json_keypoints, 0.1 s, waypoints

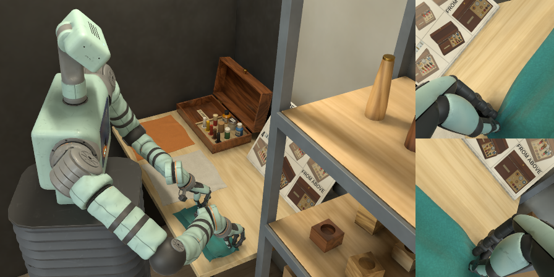R 468 -95 14, 0 0 -100, 91 42 0, 6, tips 12 27 105, 18 44 106, 4 47 105. L 374 93 15, 0 -1 -100, -94 -34 0, 2, tips 12 -29 106, 18 -42 105, 3 -45 106. Base. Camera 313 -1149 1218, 5 81 -59, 100 -6 0
{"right": {"points": [467.4, -95.1, 133.9, 455.6, -100.6, 13.9, 479.4, -89.6, 13.9], "thumb": [12.1, 26.8, 105.2], "index": [18.0, 43.9, 105.8], "middle": [3.7, 47.1, 105.5]}, "left": {"points": [374.6, 93.4, 134.7, 364.0, 88.9, 14.7, 384.9, 96.5, 14.7], "thumb": [12.0, -28.7, 106.0], "index": [18.1, -41.6, 105.4], "middle": [3.3, -45.4, 106.0]}, "base": [0.0, 0.0, 0.000]}

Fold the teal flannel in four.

{"right": {"points": [467.7, -94.9, 131.3, 459.0, -99.1, 11.2, 477.2, -90.8, 11.3], "thumb": [12.7, 28.2, 104.5], "index": [18.0, 38.8, 104.2], "middle": [3.7, 40.5, 105.0]}, "left": {"points": [374.3, 92.3, 132.8, 365.2, 89.5, 12.7, 384.6, 96.6, 12.9], "thumb": [13.5, -45.4, 100.2], "index": [16.6, -33.0, 101.3], "middle": [3.7, -38.8, 103.3]}}
